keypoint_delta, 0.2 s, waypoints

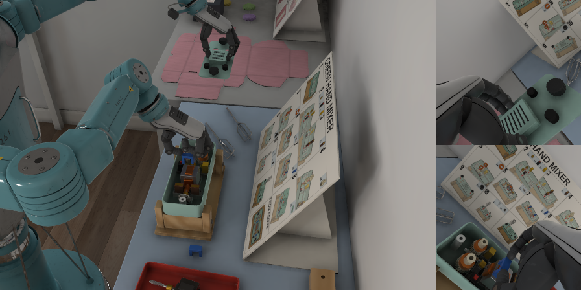R -71 644 709, -1 100 0, 99 1 -15, 11, tips 18 28 107, 18 64 109, 6 45 65. L -4 622 1124, 1 100 -2, -99 2 15, 41, tips 15 -19 124, 24 -75 126, 7 -75 126. Base. Camera 768, -1 65 76, 100 1 0

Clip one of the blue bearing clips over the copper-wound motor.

R507515518513500499490500502t501515493i503485492m500500499 L500499500515500497486501502t504461486i498521494m499519494 B500500500
